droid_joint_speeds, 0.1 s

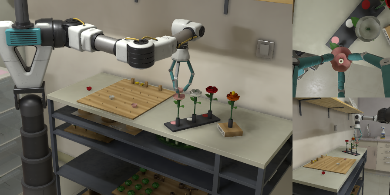R joints 93 145 -87 100 -92 95 -74, -4 -685 204, 0 0 -100, -88 -48 0, 37, tips 0 -25 200, 21 12 200, -22 13 199. Torso joints 444. Base. Camera -1778 -198 927, 91 -17 -39, -18 -98 1

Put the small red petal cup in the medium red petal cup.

[0.02, 0.01, -0.08, 0.01, -0.03, -0.06, 0.00, 0.79, 0.000, 0.000, 0.000, 0.000, 0.000, 0.000, 0.000, 0.000, 0.000, 0.000, 0.000, 0.000, 0.00]
